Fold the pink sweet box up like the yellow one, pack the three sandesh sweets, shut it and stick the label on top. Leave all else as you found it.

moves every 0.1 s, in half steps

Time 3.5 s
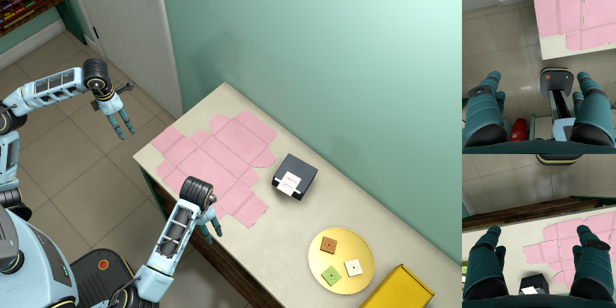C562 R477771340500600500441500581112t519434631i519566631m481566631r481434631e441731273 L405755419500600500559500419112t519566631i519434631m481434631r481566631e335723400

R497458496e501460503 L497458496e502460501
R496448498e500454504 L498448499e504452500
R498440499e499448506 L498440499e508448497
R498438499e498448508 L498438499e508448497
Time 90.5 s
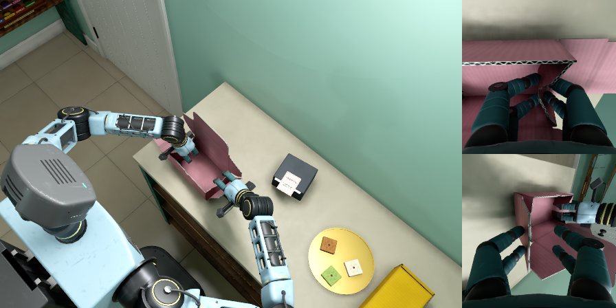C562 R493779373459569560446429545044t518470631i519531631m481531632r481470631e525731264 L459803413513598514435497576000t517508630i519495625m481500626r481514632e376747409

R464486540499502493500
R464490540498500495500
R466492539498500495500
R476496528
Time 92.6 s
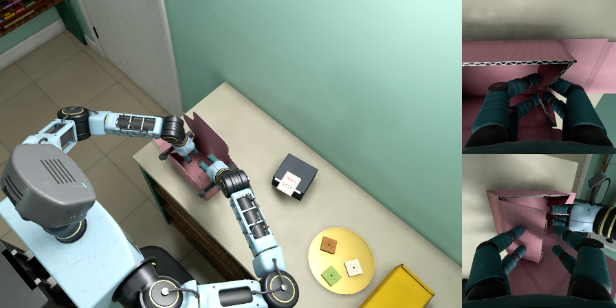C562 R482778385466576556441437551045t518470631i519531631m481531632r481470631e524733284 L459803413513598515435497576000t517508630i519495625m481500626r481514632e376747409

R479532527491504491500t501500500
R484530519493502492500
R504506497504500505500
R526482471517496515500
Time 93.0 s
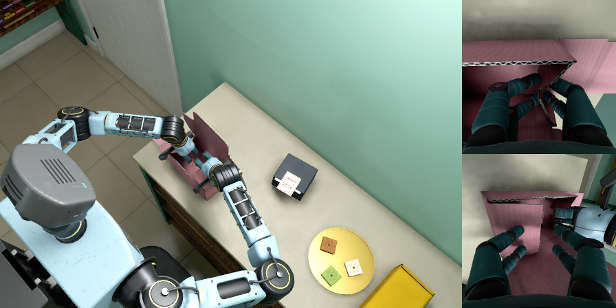C562 R479783389470580552439442554044t519470631i519531631m481531632r481470631e523734289 L459803413513598514435497576000t517507630i519495625m481500626r481514632e376747409

R548472446526494525500
R564480429528494528500
R571492424527494530500t499499501
R572502422526496529500
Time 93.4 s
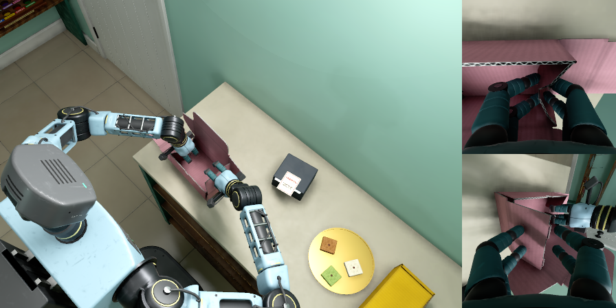C562 R486779380458568561447428544044t519470631i519531631m481530632r481470631e525734270 L459803413513598514435497576000t517507630i519495625m481500626r481514632e376747409

R574508423522496527500
R574512423518498523500
R573516425513498518500t500500499
R570522426509498514500e486490445
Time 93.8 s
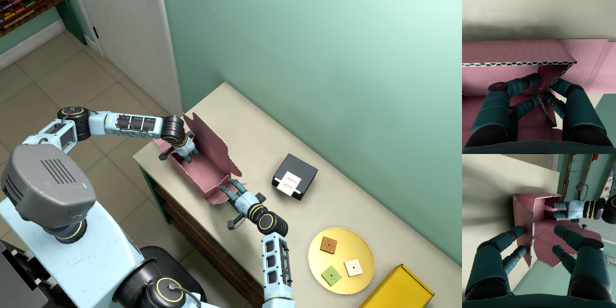C562 R500780365447551568459415533045t518470632i519531631m481530632r481470631e522734254 L459803413513598514435497576000t517507630i519495625m481500626r481514632e376747409

R565536432503500511500e490492463
R557548442500500509500
R537540463
R517522484
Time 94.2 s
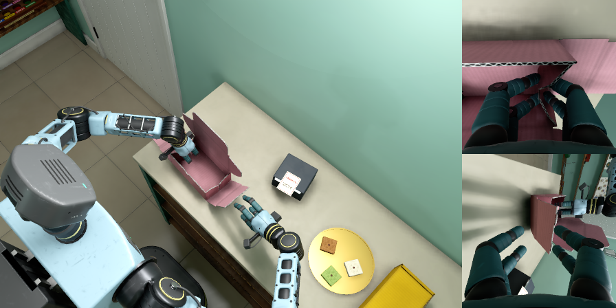C562 R510786354444547568464412531045t518470631i519531631m481530632r481470631e520733249 L459803413513598514435497576000t517507630i519495625m481500626r481514632e376747409

hold
hold
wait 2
R499500502
R496516507501500503500
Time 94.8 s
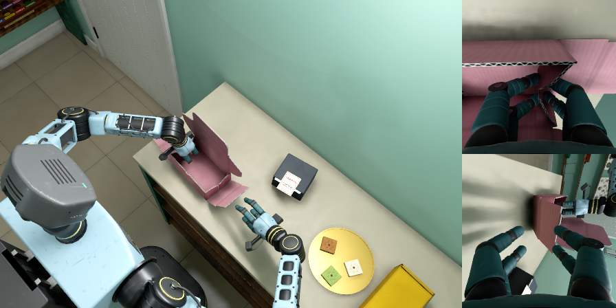C562 R511788353444547568464412531045t518470631i519531631m481530632r481470631e520733249 L459803413513598514435497576000t517507630i519495625m481500626r481514632e376747409

R489546517503498506500
R474564532506498510500
R459558549506498510500
R451536556
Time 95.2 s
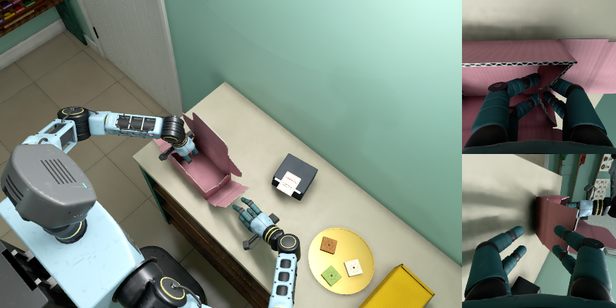C562 R508796357441542569468409528045t518470631i519531631m481530632r481470631e518741254 L459803413513598514435497576000t517507630i519495625m481500626r481514632e376747409

R453518552
R461506545
R464500542e501508525
R465498541e502506526
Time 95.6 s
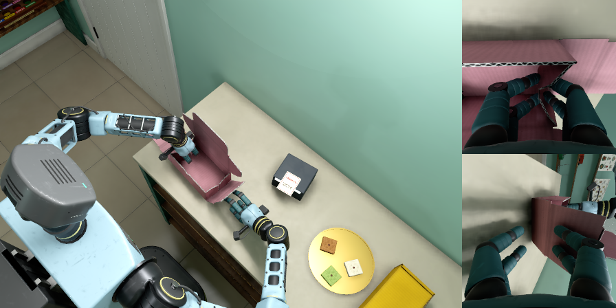C562 R500798366440541569469409527045t518470631i519531631m481530632r481470631e517745260 L459803413513598514435497576000t517507630i519495625m481500626r481514632e376747409

R466496539501500498500m500500499e501504523
R468490535e502502519
R473476531505500496500
R472468528505500494500
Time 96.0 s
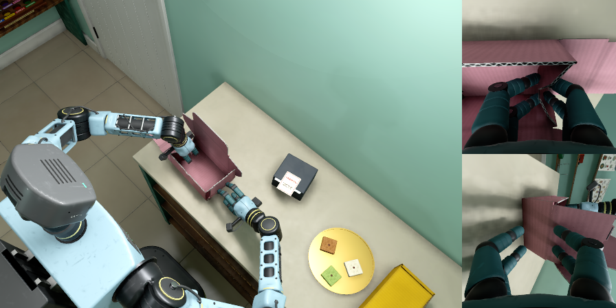C562 R495797372441541569468409526044t518470631i519530631m481530631r481470631e517746263 L459803413513598514435497576000t517507630i519495625m481500626r481514632e376747409

R472466528506500492500
R468472531505500494500
R466478534505500494500
R470488532498502490500
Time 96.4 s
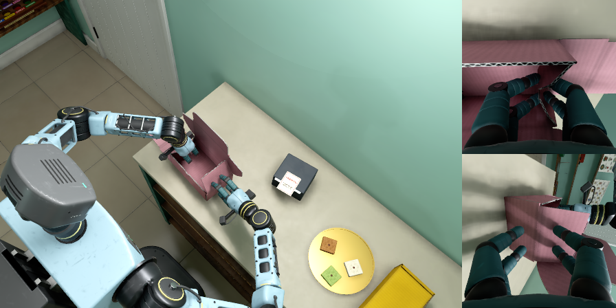C562 R491792376442541571465409523043t518470631i519529631m481530631r481470631e518745265 L459803413513598515435497576000t517507630i519495625m481500626r481514632e376747409

R479500523485504481500i500502500
R488508514479504480500
Rr500499500e521466520
R498504504492502494500
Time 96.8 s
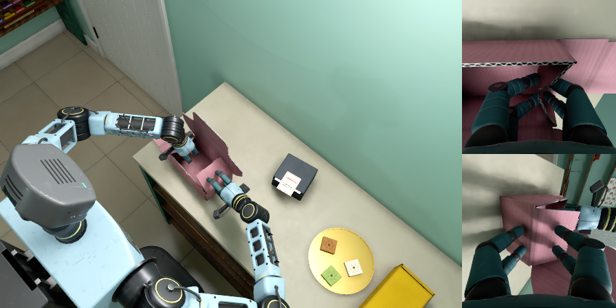C562 R487792379448552568456415531046t518470631i519532631m481530631r481471631e521740269 L459803413513598515435497576000t517507630i519495625m481500626r481514632e376747409

hold
hold
Ri500498500
hold
R497506505492500494500 L495518504
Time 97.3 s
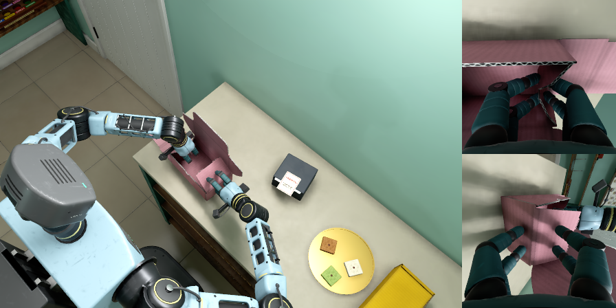C562 R487792379449553568456416532046t518470631i519532631m481530631r481470631e522739270 L459803413513598515435497576000t517507630i519495625m481500626r481514632e376747409

R494508508483502485500i500497501 L494516508
R492510512475504478500 L491512509
R492510512474506475500i500496500 L490510511
R494508511481504481500i500496500
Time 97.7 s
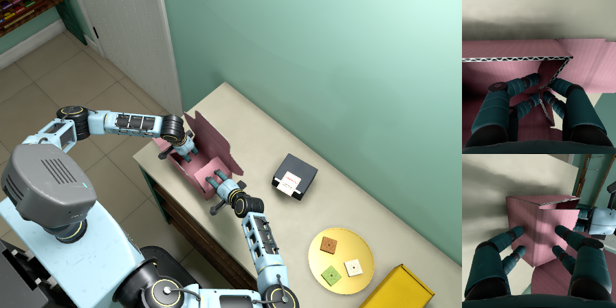C562 R487794380456565562448425542046t518470631i519532632m481530631r481470631e525734275 L459802414513598514435497576000t517507630i519495625m481500626r481514632e375747409

R496504507488502489500
Ri500496500
hold
Ri500497499
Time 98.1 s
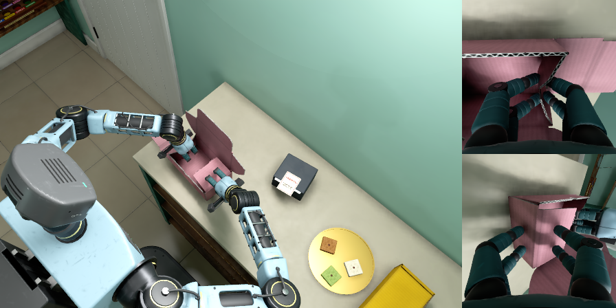C562 R486794380460570559446430546044t518470631i519530632m481530631r481470631e525732278 L459802415513598514435497576000t517507630i519495625m481500626r481514632e375746410

hold
hold
R495506504489502490500
R492512507477504479500
R490514511470506471500
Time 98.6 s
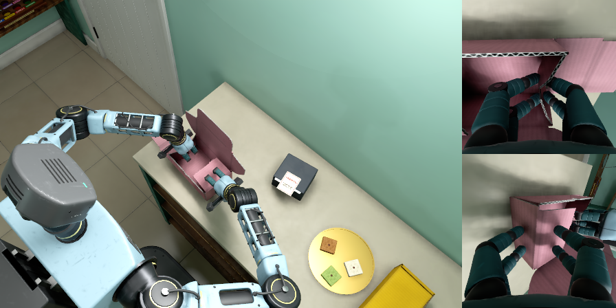C562 R486795381463575555443435550044t518470631i519530631m481530631r481470631e525731280 L458802415513598514435497576000t517507630i519495625m481500626r481514632e375746410

R492516512466508469500
R492518512469508468500
R494522508470508466500
R494522508471508465500e481486576
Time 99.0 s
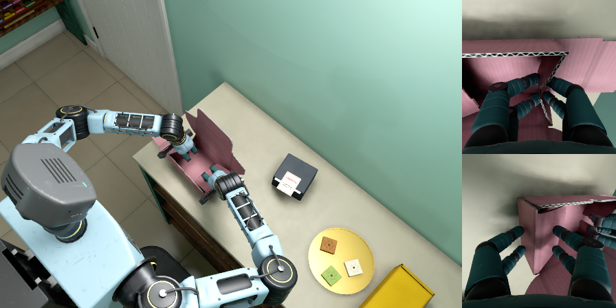C562 R485798382481589541435457563043t518470631i519528631m481530631r481470631e524729291 L458802415513598514435497576000t517507630i519495625m481500626r481514632e375746410

R495522506471508465500i500500501
R498518508474508464500
R501516507477508461500
R503514508480508460500
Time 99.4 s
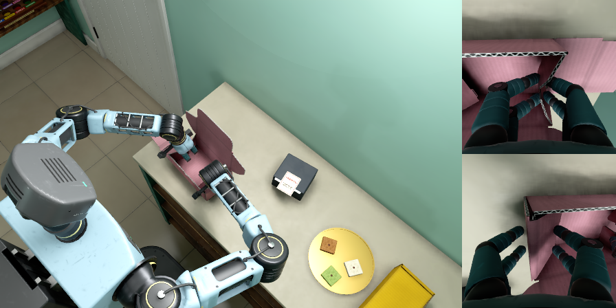C562 R485802383502596527432482571044t518470631i519530631m481530631r481470631e520727304 L458802415513598514435497576000t517507630i519495625m481500626r481514632e375746410

R503512508482508461500i500499500
R502508505487506473500
R501504503
hold
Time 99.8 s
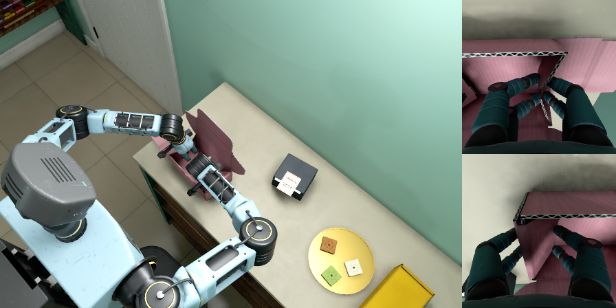C562 R486803384520596518433500574044t518470631i519530631m481530631r481470631e515727312 L458802415513598514435498576000t517507630i519495625m481500626r481514632e375746410

hold
hold
hold
R504500500507502490500t500505501m500496501r500505500
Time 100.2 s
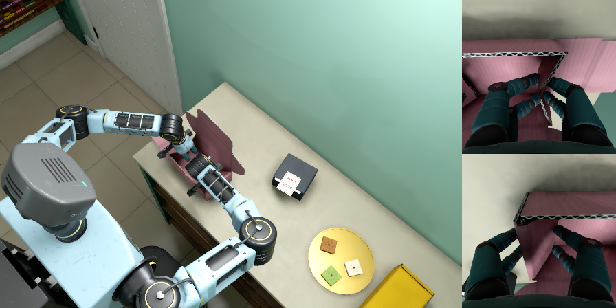C562 R486803383520596518433500574044t518470631i519530631m481530631r481470631e514727312 L458802415513598514435498576000t517507630i519495625m481500626r481514632e375746410

R510500503517502480500i500499500
R514500503523500473500t500505500m500496500r500505500
R516500504526500471500t500506500i500499500m500495500r500505500
R517500502526500471500t500506500m500494500r500505500
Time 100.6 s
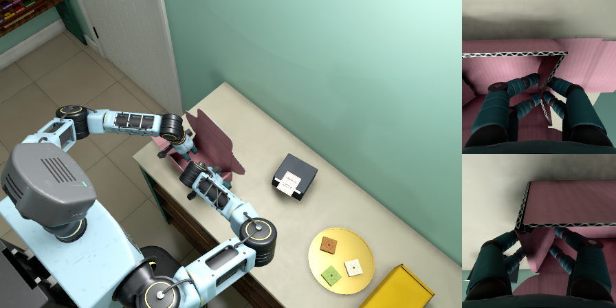C562 R489803384535589531433500575038t518477631i519531632m481525631r481476631e515727312 L458802415513598514435498576000t517507630i519495625m481500626r481514632e375746410

R514500503526500471500t500506500i500499500r500505500e499500502
R514500503524500472500t500506500m500495500r500505500
R514498503524500472500t500506500m500494500r500505500
R516500504525500470500t500506500i500499500m500499500r500505500
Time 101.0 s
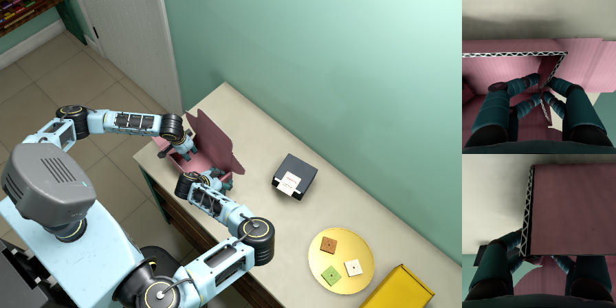C562 R492802385549576543433500575031t518485631i519532632m481520632r481482631e514728312 L458802415513598514435498576000t517507630i519495625m481500626r481514632e375746410

R514500503524500472500t500506500r500505500
R511500501517500480500t500506500r500505500
Rt500506500r500505500
Rt500506500r500505500
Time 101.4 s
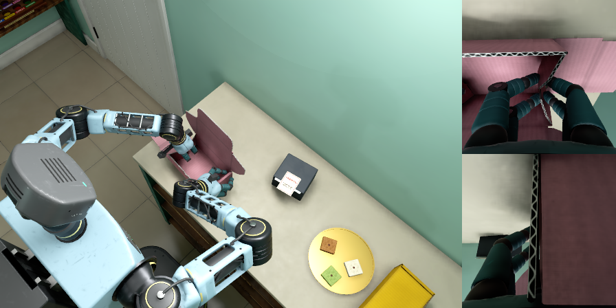C562 R493802385556566550433500574026t518491632i519533632m481522632r481488631e513730313 L458802415513598514435498576000t517507630i519495625m481500626r481514632e375746410

Rt500500499i500499499r500505500
Rr500505500
Ri500499499r500505500
R502502501t500506498i500493499m500492497r500506497
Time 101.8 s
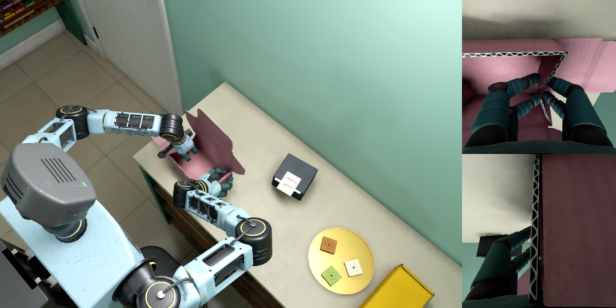C562 R494802385556566550433501574027t518490631i519534631m481522632r481491632e513730313 L458802415513598514435498576000t517507630i519495625m481500626r481514632e375746410

Rt500514494i500479495m500479492r500518490
R500504500t500521489i500466489m500467484r500529481
R499504502t500521487i500466487m500465481r500531478
Ri500468488r500530479
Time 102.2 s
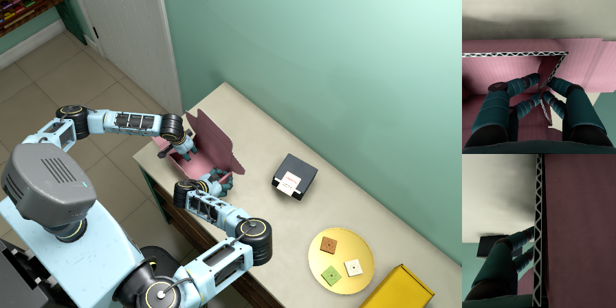C562 R494802385557566550433501575011t518495629i519522629m481517630r481495630e513730313 L458802415513598514435497576000t517507630i519495625m481500626r481514632e375746410

Rt500520488i500473489m500467482
Ri500486495m500470484r500526482
hold
hold
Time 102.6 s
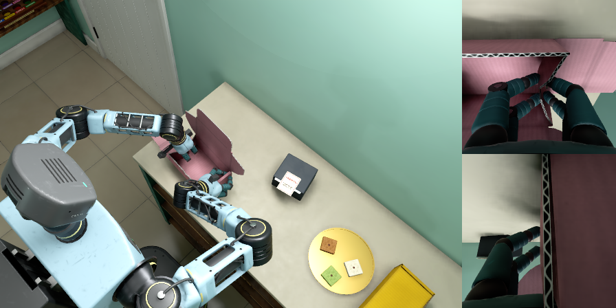C562 R494802385557566550433501574004t518497628i519517628m481516629r481497629e513730313 L458802415513598514435497576000t517507630i519495625m481500626r481514632e375746410

R496508503496500498500
R495516502492500494500t500513493i500492497m500476489r500520487
R495522502488500492500t500511495i500496499m500480492r500517491
R495528502487500491500t500509496i500499500m500483493r500514492
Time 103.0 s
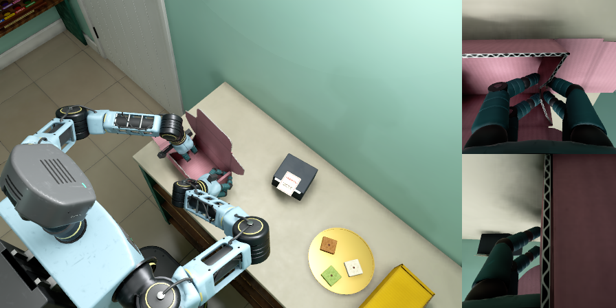C562 R494803385559565548433505574004t518497628i519518628m481516629r481496629e512730314 L458802415513598514435497576000t517507630i519495625m481500626r481514632e375746410

R495528502489500494500t501507497i500495499m500485495r500513493
Rt501506498i500496499m500486496r500512494
R496524503t501505498i500497499m500488496r500511494
Rr500511495
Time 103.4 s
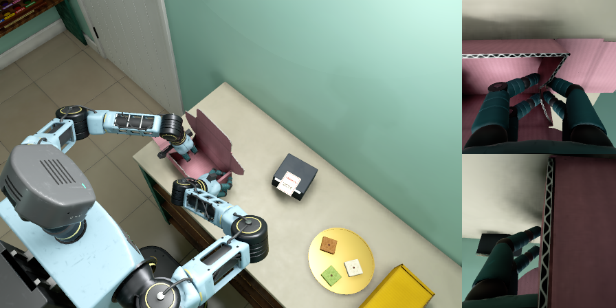C562 R494804385559566546433509574006t518497629i519519629m481516630r481495629e511730315 L458802415513598514435497576000t517507630i519495625m481500626r481514632e375746410

Rt500505498i500498499m500489496r500510495
Rt500504498i500499499m500490496 L496514503
R498514504i500499500m500490497r500509496 L496512503
R497506505 L496510503
